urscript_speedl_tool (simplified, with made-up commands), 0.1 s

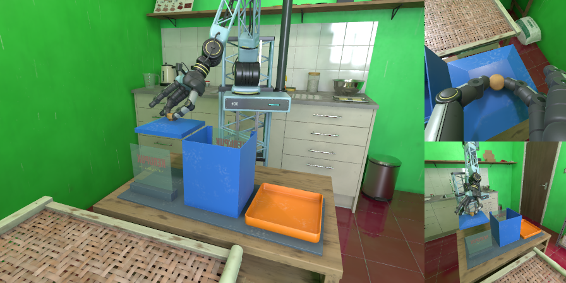R -141 206 915, -51 75 -43, -69 -5 73, 23, tips 0 -21 175, 30 99 175, 0 25 177, -30 99 175. Camera 470, 0 33 95, 100 0 0

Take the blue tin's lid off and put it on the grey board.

speedl(in_tool([-0.104, -0.003, 0.113, 0.00, 0.00, 0.00]), a=5)
rq_move(241)
set_thumb([0.000, 0.000, 0.000])
set_index([0.000, 0.000, 0.000])
set_middle([0.000, 0.000, 0.000])
set_ring([0.000, 0.000, 0.000])
